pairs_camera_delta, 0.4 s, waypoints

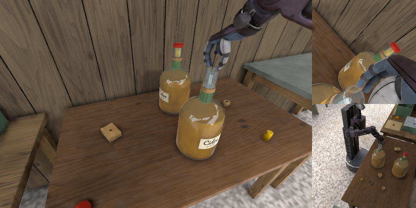R 174 -117 444, 0 80 60, -48 -53 70, 24, tips 13 21 104, 20 58 105, 5 58 105, -9 34 55, -18 33 50. Base. Head -13 37. Camera 1245, 0 -80 -60

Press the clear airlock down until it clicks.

position x=+0 y=+7 z=+6 grip=+1 thumb thumb_x=+0 thumb_y=-1 thumb_z=+0 index index_x=+0 index_y=+1 index_z=+0 middle middle_x=+0 middle_y=+0 middle_z=+0 ring ring_x=-1 ring_y=+0 ring_z=+0 little little_x=+0 little_y=+0 little_z=-1 | base forward=+0 left=+0 turn_left=+0.0 | head pan=+0.5 tilt=+0.9
